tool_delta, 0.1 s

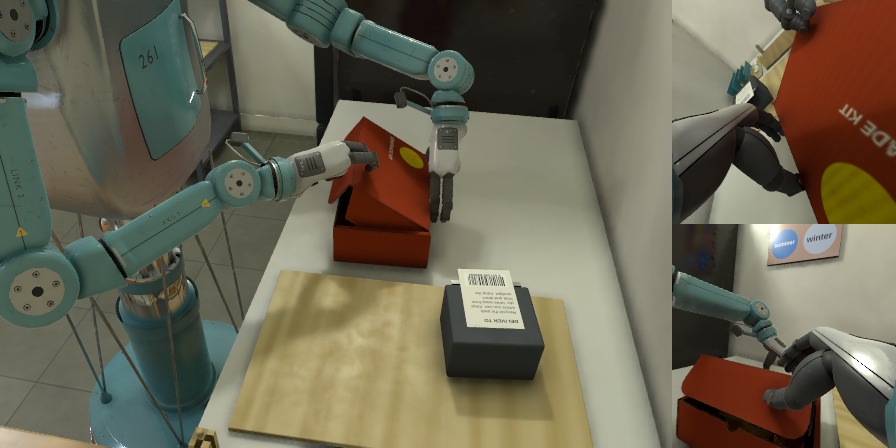R 23 521 796, 46 60 65, 84 -53 -11, 41, tips 16 18 125, 21 74 125, 4 74 125. L 175 612 823, 0 100 0, 6 0 100, 68, tips 15 -5 124, 21 -88 126, 4 -88 125. Base. Camera 675, 0 63 78, 100 1 0

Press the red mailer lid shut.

R495505505501500501499t498502499i500500500m500499500 L500500501500500500499t500500500i500500499m500500500 B500500500
